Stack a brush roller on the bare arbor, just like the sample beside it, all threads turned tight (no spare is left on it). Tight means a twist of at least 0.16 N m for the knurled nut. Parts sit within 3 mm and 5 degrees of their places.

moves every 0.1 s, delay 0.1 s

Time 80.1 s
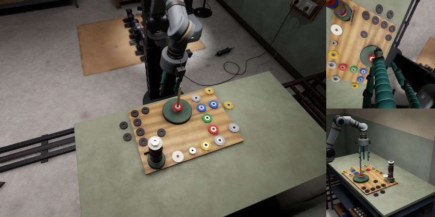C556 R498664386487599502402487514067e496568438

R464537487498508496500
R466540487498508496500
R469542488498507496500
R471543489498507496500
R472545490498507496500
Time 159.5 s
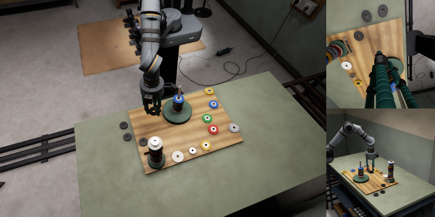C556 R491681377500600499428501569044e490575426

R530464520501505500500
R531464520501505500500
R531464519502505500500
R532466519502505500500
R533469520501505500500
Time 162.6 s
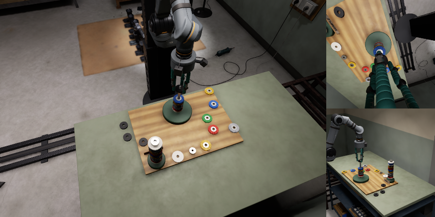C556 R519669395500600500436500577044e504564444

R500518499
R500526499
R500531499
R500528499
R500523499
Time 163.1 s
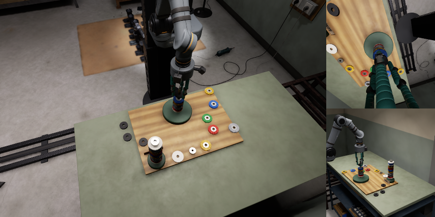C556 R519682395500600500436500577044e506567436

R500516499500500500500
R500509499500500500511
R500504499
hold
hold
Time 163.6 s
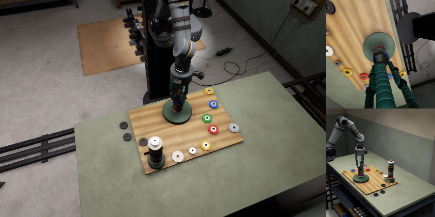C556 R519687395500600500436500577056e507569433

hold
hold
R500487501
R500473500500499500500
R501460499
R505457498500498500511e494491520
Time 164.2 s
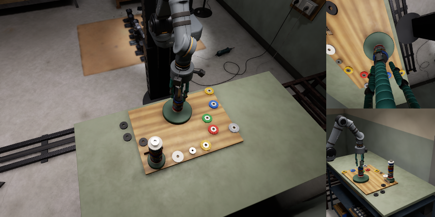C556 R519676395500600500435500576056e506566439

R519478489500497501500e506500501
R532505481501497501500
R538525478501497500500
R536533478500497500500
R533535481499497500500
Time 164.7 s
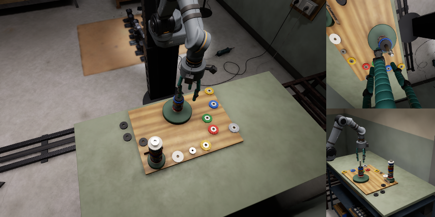C556 R532677387500600501432499573067e516571430

R532535481499496499500
R533536480499496499500
R534536479499497499500
R534536480499497500500
R534534480498497500500
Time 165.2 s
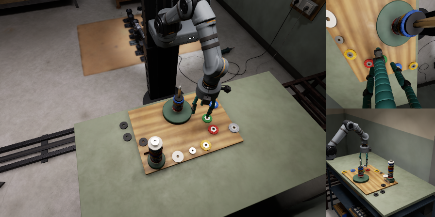C556 R552699375499600502427498568067e532588415

R533531480498497499500
R530527481
R524520485
R518512489
R509505494
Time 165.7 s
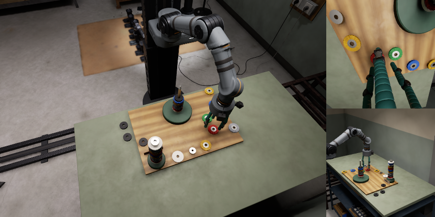C556 R566711367499600501425499566067e544603408

hold
hold
R500500499
hold
R500502500
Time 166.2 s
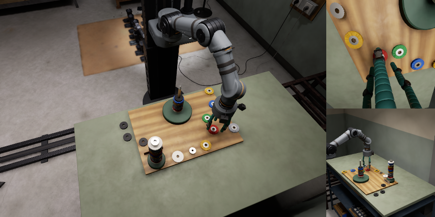C556 R567712366500600500425500566067e544604408

R500511500
R499520500
R500520500500499500500
R500515500500499500484
R500508500
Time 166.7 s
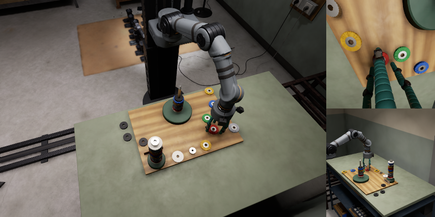C556 R567720366500600500424499565067e545609407

hold
R500501500
hold
hold
hold
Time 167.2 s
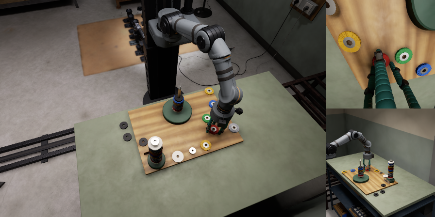C556 R567720366500600500424500565057e545610406

hold
R500489500
R500475500
R497460502
R491453505500501500500
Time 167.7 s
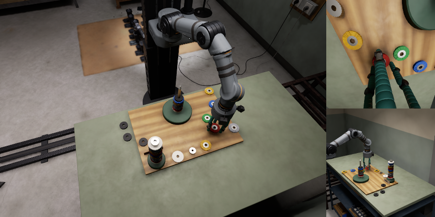C556 R567711366500600500424500565057e543602409

R482452511
R474455516
R469457519501501501500
R466459520502502501500
R466460520
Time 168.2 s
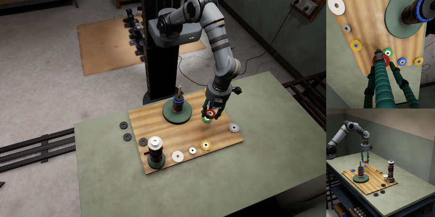C556 R553686374500600499426501567057e530581420

R465461520
R465462521501501501500
R465462522501502500500e468479529
R464463522
R461466522
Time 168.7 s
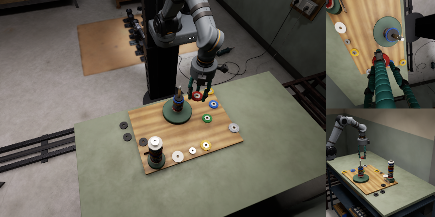C556 R534665386501600499427501568057e513567437

R461475522502501501500
R464486521
R476502514
R488514507
R497512502
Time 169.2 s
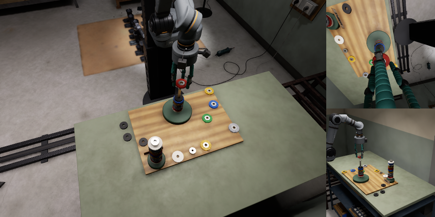C556 R519661395500600500428500569057e503563446

R500504500
R500500500
hold
hold
R500501500499501500500
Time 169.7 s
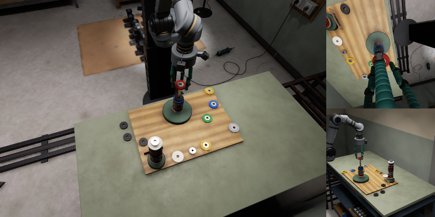C556 R519662395500600500428500569057e503563446

R500502500
R500504501500501500500
R500505500
R500506500
R500506500
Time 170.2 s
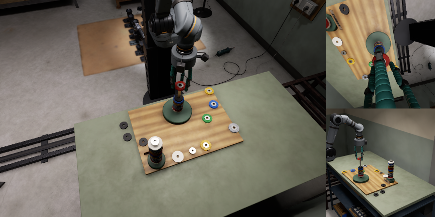C556 R519665395500600500429500570057e504563445

R500505500
R500505500
R500506500
R500506500
R500505500
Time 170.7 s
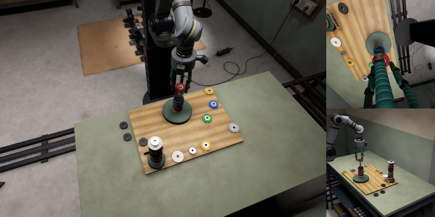C556 R519667395500600500429500570057e504564444

R500505500
hold
hold
R500500500
hold
R500501500
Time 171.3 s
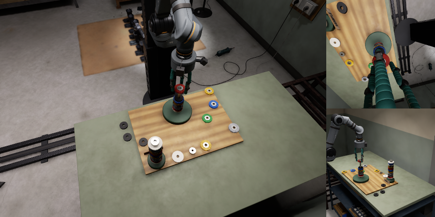C556 R519669395500600500429500570057e504564443

R500509499
R500520499
R500528499
R500532499
R500526499
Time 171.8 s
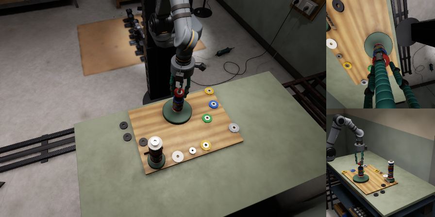C556 R519680395500600500429500570057e506567437

R500517499500500500510
R500508499
hold
R500500501
hold
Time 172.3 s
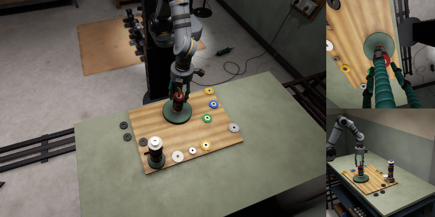C556 R519685395500600500429500570067e507568434

hold
hold
R500487500
R500471500500500500488
R500458500
R499451500500501500500
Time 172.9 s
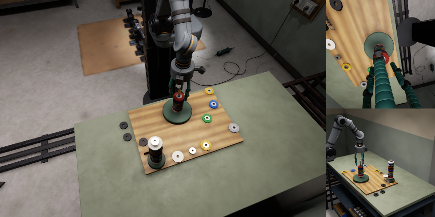C556 R519676395500600500429500570066e505565441

R494451494500502500500
R487459487501502500500
R476481476501502500500
R467503466
R464518463501502500500
